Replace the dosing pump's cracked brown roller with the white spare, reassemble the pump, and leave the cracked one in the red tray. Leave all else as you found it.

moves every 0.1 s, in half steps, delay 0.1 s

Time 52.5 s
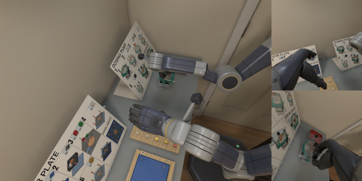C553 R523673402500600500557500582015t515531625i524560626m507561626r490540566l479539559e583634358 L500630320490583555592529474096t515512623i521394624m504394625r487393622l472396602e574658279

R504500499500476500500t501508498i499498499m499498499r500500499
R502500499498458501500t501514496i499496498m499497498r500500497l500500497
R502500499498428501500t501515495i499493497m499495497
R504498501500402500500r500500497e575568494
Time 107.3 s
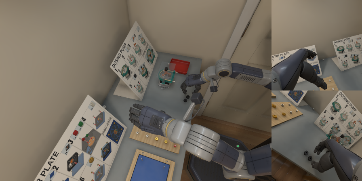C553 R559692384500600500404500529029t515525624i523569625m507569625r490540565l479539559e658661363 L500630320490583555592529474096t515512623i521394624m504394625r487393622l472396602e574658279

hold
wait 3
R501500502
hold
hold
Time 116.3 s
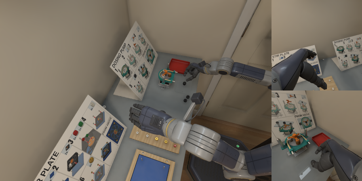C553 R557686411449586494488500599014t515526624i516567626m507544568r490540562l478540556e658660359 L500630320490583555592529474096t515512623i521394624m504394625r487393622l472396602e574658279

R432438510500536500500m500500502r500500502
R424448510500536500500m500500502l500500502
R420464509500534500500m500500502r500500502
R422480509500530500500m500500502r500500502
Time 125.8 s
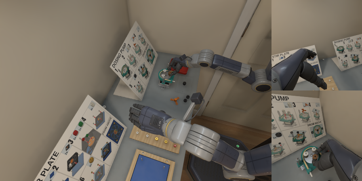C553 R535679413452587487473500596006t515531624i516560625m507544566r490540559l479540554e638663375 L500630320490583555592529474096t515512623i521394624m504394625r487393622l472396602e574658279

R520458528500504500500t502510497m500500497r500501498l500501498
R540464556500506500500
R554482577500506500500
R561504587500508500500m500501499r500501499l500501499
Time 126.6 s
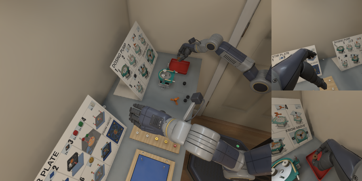C553 R552679440451587491481500598006t515531624i516560625m507545563r490542556l478542551e640663373 L500630320490583555592529474096t515512623i521394624m504394625r487393622l472396602e574658279

R522568527501506502500
R511550510502504501500
R504526501
hold
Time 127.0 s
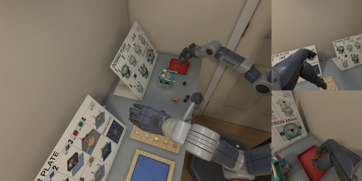C553 R556692446451587493485500599006t515531624i516560625m507545563r490542556l478542551e642663370 L500630320490583555592529474096t515512623i521394624m504394625r487393622l472396602e574658279

hold
hold
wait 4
R502512499
R502526499
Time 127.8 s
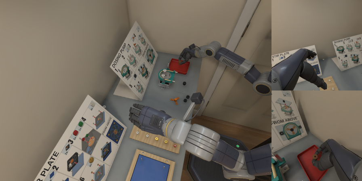C553 R556692446450587493485499599006t515531624i516560625m507545563r490542556l478542551e642663370 L500630320490583555592529474096t515512623i521394624m504394625r487393622l472396602e574658279

R501528498
R501520498
R502514499
R502514499
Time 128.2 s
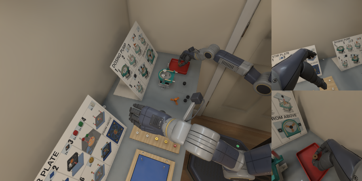C553 R556697446451587493485499599006t515531624i516560625m507545563r490542556l478542551e643663370 L500630320490583555592529474096t515512623i521394624m504394625r487393622l472396602e574658279

R502514499
R502514499
hold
hold
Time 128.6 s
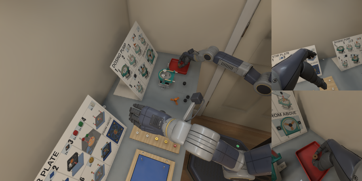C553 R556701446451587493485500599006t515531624i516560625m507545563r490542556l478542551e643663369 L500630320490583555592529474096t515512623i521394624m504394625r487393622l472396602e574658279

hold
Lm500501500
Li498500500m500515500r500508501l500501501
Li496500500m500547485r500538496l502520507
Li495500500m501555465r502563471l505552498
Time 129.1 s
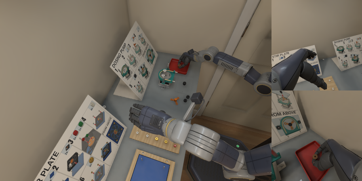C553 R556701446451587493485499599006t515531624i516560625m507545563r490542556l478542551e643663369 L500630320490583555592529474096t515512623i520394624m504404625r487399622l472397603e574658279

Lm502540453r502553451l507562471
Li498500500m502517465r502525452l505540452
Ll502513464
Lr501500491l500500483
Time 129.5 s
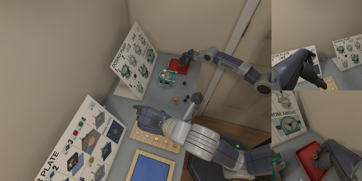C553 R556701446451587493485499599006t515531624i516560625m507545563r490542556l478542551e643663369 L500630320490583555592529474072t515512623i516395624m506456577r489460571l479462569e574658279

hold
Rt501505499i500495499 L506508507499496498500t500492501i500508501r500500499l500499497
R502500499498502501500t500501500i500499500 L515524517501488496500t500488501i500511501
Rt500498500i500501500 L524540529500478494500t500486501i500512501
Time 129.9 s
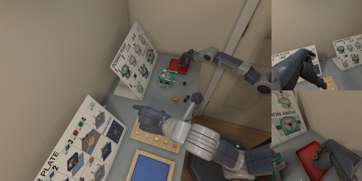C553 R556701446451587493485500599007t515531624i515561625m507545563r490542556l478542551e643663369 L500631321489583555593528476064t515507624i515400625m506457575r490460567l478461560e577659280

R502498499500500500500t500497500i500502500 L530552535502468491500t500487500i500513500
Rt500496500i500504500 L533558539503464489500t500487500i500514500
L531558539503464489500t500487500i500512500
R506490498t500499500i500504500m500498503r500500503l501498502 L531558537504462491500t500488500i500513500
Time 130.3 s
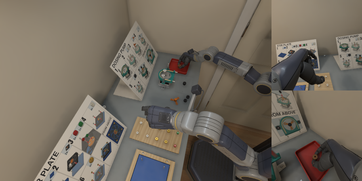C553 R556701446450587493486500599012t515527624i516564625m507545563r490542556l478542551e643663369 L506643329483583553598521499039t515491624i515417625m506457575r490460566l478461560e592663278

R515476500m500499503r500499504l500499502 L530560535504462491500t500490500i500512500
R527458499t500499500m500498508r501497504l500499504 L530560535506462490500t500491500i500505500
R538438496499498498500m500499507r500499505l500499503 L528560536508462490500t500501500i500501500
R547426489501496496500m500499504l501497504 L528562536508462490500t501488497i501515496m500500498r500500498l501500499
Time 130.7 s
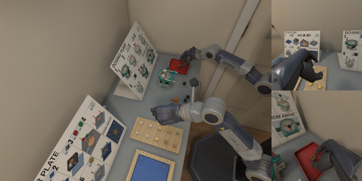C553 R560694446451587493485500599014t515526624i516567625m507543569r490540560l478541554e644663367 L512656337475583550595513527021t515478624i516428625m506457575r490460566l478461560e598663275

R553422488501496496500m500500502r500500504l501498503 L528562534508462492500t500498500i500503500m500499500r500500499l501500500
R556420485501496496500i499500500m500500502r500500502l501499503 L527562532509462494500t501485497i501512497m500500499l501500499
R557418483501496496500r500500502 L525564531509462494500t503471490i504524490m500500497r500500497l500500498
R559420480501496496500m499501502 L521560525509466494500t499504501i499495501m500500501r500500501l500500501
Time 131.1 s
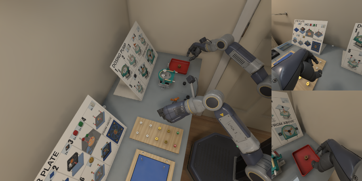C553 R572677443454588492483500599014t515526624i515567626m507542573r490540565l479538558e646663364 L518670345466582546585505553005t516468623i517440623m506457574r490460565l479461559e597663276

R559422480499496496500r500500501l500501501 L515550517507474496500l500500501
R559430480499496496500 L508534508505484497500m500500502
R555442481501496496500 L504514501
R543464484501496496500
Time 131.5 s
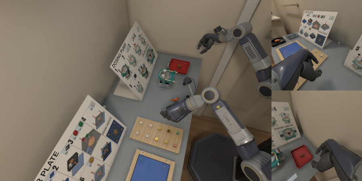C553 R584662439457590491480500598015t515526624i515568626m506543574r490540566l479539559e645663364 L520680349461581544575500566016t515475624i515432625m506457574r490460566l479461559e595663278

R528490490
R515504496499498498500
hold
hold
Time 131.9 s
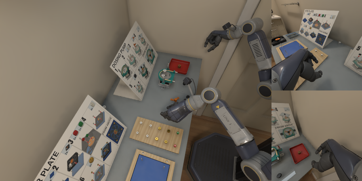C553 R589659438458591491478500598015t515526624i515568626m506543574r490540566l479539560e645663363 L520680348461581544575500566017t515476624i515431625m506457574r490460566l479461560e595663278

hold
R501500498
hold
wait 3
B503500500
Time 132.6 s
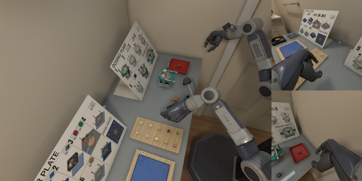C553 R590660438459591491478500598015t515526624i515568626m506543574r490540566l479539560e645663363 L520680348461581544575500566017t515476624i515431625m506457574r490460566l479461560e595663278

B513501500
L499500498 B527502500
B540503499
B548504499
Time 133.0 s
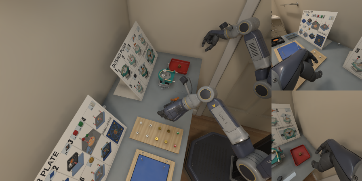C553 R581659441458590491478500598015t515526624i515568626m506543574r490540566l479539560e635663366 L512679351461581544575500566017t515476624i515431625m506457574r490460566l479461560e586663281

B552504499
L499500498 B550504499
B545504499
B535503500
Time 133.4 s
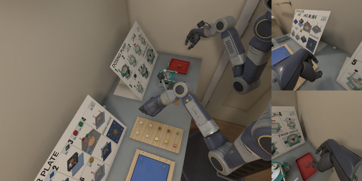C553 R559660448459591491479500598015t515526624i515568626m506543574r490540566l479539560e615663373 L489680359461581544575500566017t515476624i515431625m506457574r490460566l479461560e565663288

B523501500
hold
hold
hold
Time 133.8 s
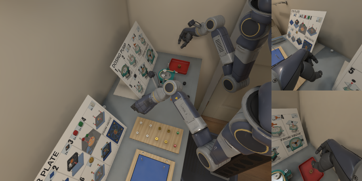C553 R554660450459591491479500598015t515526624i515568626m506543574r490540566l479539560e609663375 L484680361461581544575500566017t515476624i515431625m506457574r490460566l479461560e560663289

hold
hold
hold
hold
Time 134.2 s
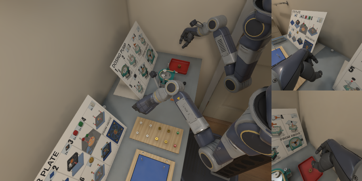C553 R554660450459591491479500598015t515526624i515568626m506543574r490540566l479539560e609663375 L485680360461581544575500566017t515476624i515431625m506457574r490460566l479461560e560663290

hold
hold
R503498497
L498500499
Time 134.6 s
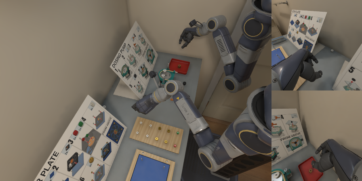C553 R554660450459591491479500598015t515526624i515568626m506543574r490540566l479539560e609663375 L485680360461581544575500566017t515476624i515431625m506457574r490460566l479461560e560663290

L479508506
L458516511
L438524517
L427526520
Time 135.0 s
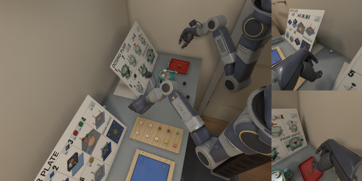C553 R554660450459591491479500598015t515526624i515568626m506543574r490540566l479539560e609663375 L476683363461581544575500566017t515476624i515431625m506457574r490460566l479461560e556662293

L421528521
L418528520
L418524518
L419522515
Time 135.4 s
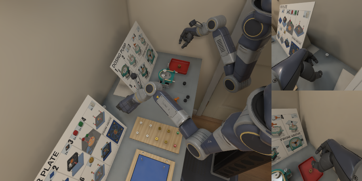C553 R554660450459591491479500598015t515526624i515568626m506543574r490540566l479539560e609663375 L460689367461581544575500566017t515476624i515431625m506457574r490460566l479461560e549660299

L428518511
L440512508
L453508502
L465504499
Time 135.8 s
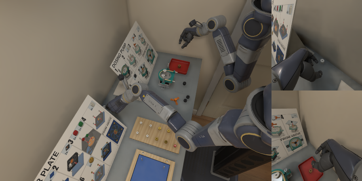C553 R554660450459591491479500598015t515526624i515568626m506543574r490540566l479539560e609663375 L445692370461581544575500566017t515476624i515431625m506457574r490460566l479461560e539656306

L481500497
L493498498
hold
hold
L484508496500498500500
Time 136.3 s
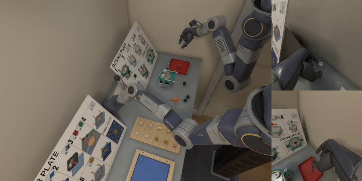C553 R554660450459591491479500598015t515526624i515568626m506543574r490540566l479539560e609663375 L441693370461581544575500566017t515476624i515431625m506457574r490460566l479461560e536654308

L469516494
L468524496
L476530502
L485528504
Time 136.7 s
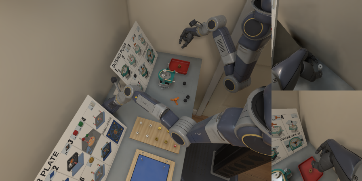C553 R554660450459591491479500598015t515526624i515568626m506543574r490540566l479539560e609663375 L436697369461581544575500567017t515476624i515431625m506457574r490460566l479461560e533652310

L493524504
L499512502
hold
hold
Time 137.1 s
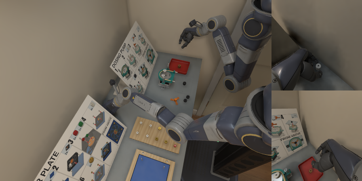C553 R554660450459591491479500598015t515526624i515568626m506543574r490540566l479539560e609663375 L434702370461581544575500567017t515476624i515431625m506457574r490460566l479461560e530650312

L501498498
Lt500495500i500503500
Lt500494500i500504500
Lt500494500
Lt500495500i500504500
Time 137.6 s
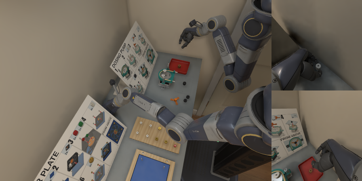C553 R554660450459591491479500598015t515526624i515568626m506543574r490540566l479539560e609663375 L434702370461581544575500567011t515472624i515434625m507457574r490460566l479461560e530650312

Lt500496500i500504500
Lt500496500i500504500
Lt500499500i500501500
Lt501496499i501504499m500500499r500500499
